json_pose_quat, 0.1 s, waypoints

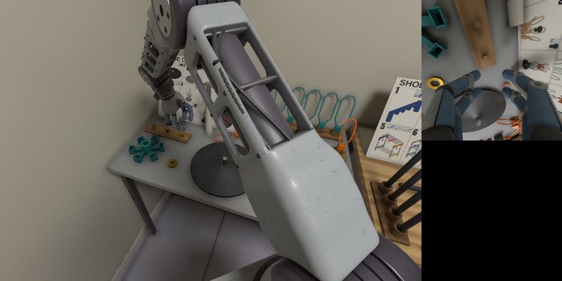R 958 60 68, 6 -30 -95, 61 -75 27, 37, tips 18 -27 147, 18 27 147, -18 27 147, -18 -27 147. Base. Head -19 44. Camera 301 163 593, 68 -23 -69, -32 -95 0
{"arm": {"position": [0.958, 0.060, 0.068], "rotation": [0.151, 0.935, 0.321, -0.019], "gripper": 0.037, "thumb": [0.018, -0.027, 0.147], "index": [0.018, 0.027, 0.147], "middle": [-0.018, 0.027, 0.147], "ring": [-0.018, -0.027, 0.147]}, "base": [0.000, 0.000, 0.000], "head": [-0.330, 0.768]}

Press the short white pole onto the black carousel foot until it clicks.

{"arm": {"position": [1.036, 0.082, 0.049], "rotation": [0.171, 0.905, 0.387, 0.041], "gripper": 0.038, "thumb": [0.018, -0.028, 0.147]}, "base": [0.000, 0.000, -0.001], "head": [-0.337, 0.768]}
